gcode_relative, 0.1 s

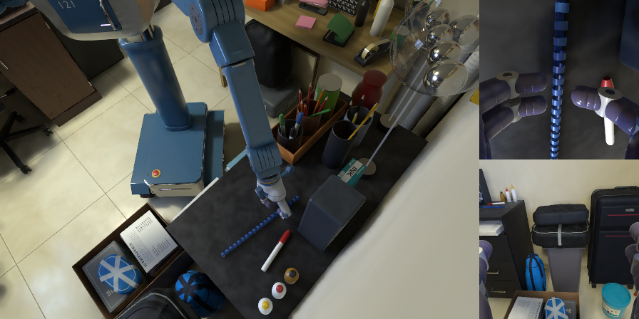R 548 -524 178, 63 77 -6, 77 -64 -1, 126, tips 0 -75 146, 12 74 147, -12 74 147. L 635 510 32, 23 15 -96, 78 57 27, 20, tips 0 19 130, 12 -18 131, -12 -18 131. Camera 921 461 831, -50 -6 -87, 0 100 -7

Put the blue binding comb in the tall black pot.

T2 G91 G1 X1.4 Y-0.4 Z-2.8 A0.0 B0.0 C0.0 S23.7
